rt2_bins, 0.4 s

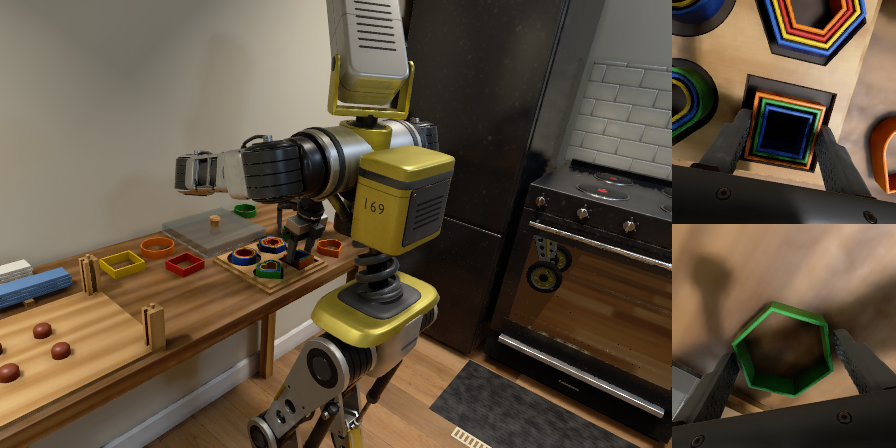R 413 -198 23, 0 0 -100, -62 -78 0, 88. L 266 -73 35, 19 1 -98, 5 -100 0, 58. Base. Camera -483 687 588, 59 -71 -39, -74 -67 10

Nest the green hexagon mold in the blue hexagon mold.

0 128 128 128 128 128 128 89 128 128 128 128 128 128 87 128 128 128
